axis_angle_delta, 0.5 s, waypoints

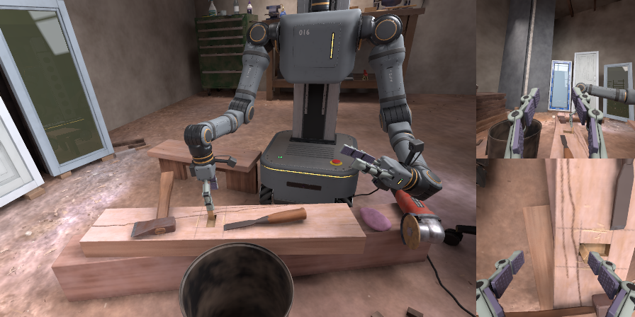R 530 -261 255, -5 9 -99, 95 31 -2, 106. L 538 142 458, 38 -81 44, -92 -38 9, 58. Camera 1165 88 741, -84 -33 -43, -34 94 -5

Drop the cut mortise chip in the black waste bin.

right position: -1.1 -0.4 -0.2; rotation: 0.19 0.91 0.37 1.0; gripper: 10.5
left position: 0.0 0.0 0.0
